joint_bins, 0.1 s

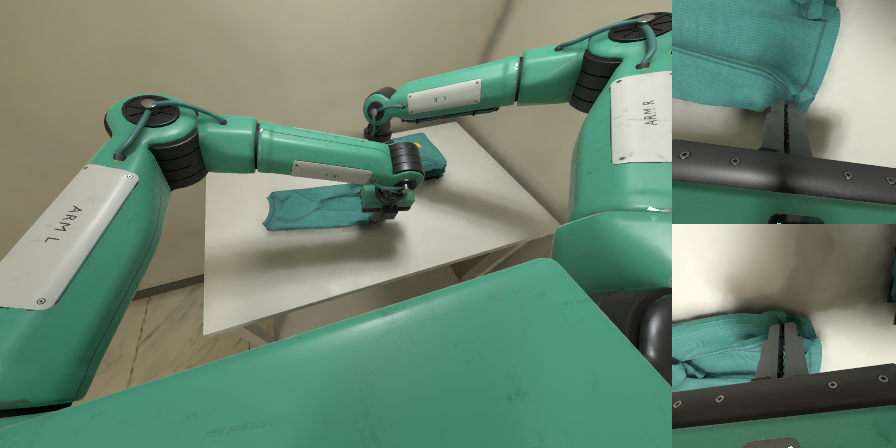R joints 106 44 -124 98 -68 69 54, 567 -256 31, -18 11 -98, -20 -98 -7, 3. L joints 93 -15 -104 86 -97 78 -88, 446 -232 29, 20 0 -98, -20 -98 -4, 2. Torso joints 531. Camera 124 -23 530, 54 -16 -82, -29 -96 0

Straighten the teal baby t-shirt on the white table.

129 126 128 127 128 130 129 2 129 129 129 130 128 128 128 9 128
